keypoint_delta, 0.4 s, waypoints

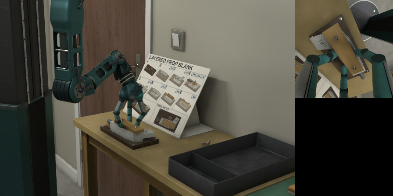R -62 536 1545, -3 100 1, -91 -3 42, 50, tips 0 -29 153, 36 21 153, -25 15 153. Base. Camera 607, 0 27 96, 100 -1 0

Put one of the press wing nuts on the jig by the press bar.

R501475500528501487468498515t500481500i510506500m484509500 B500500500
